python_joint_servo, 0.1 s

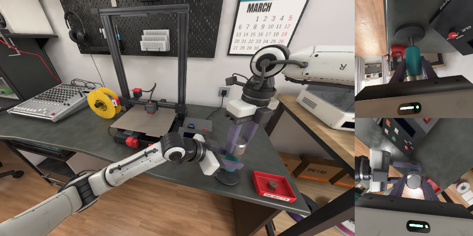R joints 118 26 -106 89 -65 87 27, 477 -111 902, 0 0 -100, 53 -85 0, 50. L joints 43 19 -53 112 47 -56 5, 481 -120 829, 39 -78 -48, 89 45 0, 47. Torso joints 212. Base. Camera 156 20 1200, 81 19 -55, 22 -97 0
right.servo_j([2.056, 0.451, -1.853, 1.556, -1.139, 1.525, 0.470])
right.gripper.move(0.050)
left.servo_j([0.757, 0.338, -0.927, 1.949, 0.816, -0.981, 0.082])
left.gripper.move(0.047)
torso.move(0.212)
base.move(0.000, 0.000, 0.000)

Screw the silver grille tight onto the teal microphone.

right.servo_j([2.098, 0.440, -1.923, 1.550, -1.085, 1.481, 0.912])
right.gripper.move(0.037)
left.servo_j([0.755, 0.337, -0.927, 1.947, 0.812, -0.979, 0.083])
left.gripper.move(0.034)
torso.move(0.213)
